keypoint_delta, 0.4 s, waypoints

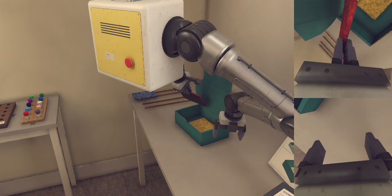R 302 644 933, -8 98 19, 99 11 -10, 94. L 175 578 1246, 41 84 35, -64 54 -54, 7. Base. Camera 1565, -3 44 90, 100 6 0

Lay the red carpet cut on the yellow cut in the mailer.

R500500500 L535530438531490484526495468 B500500500
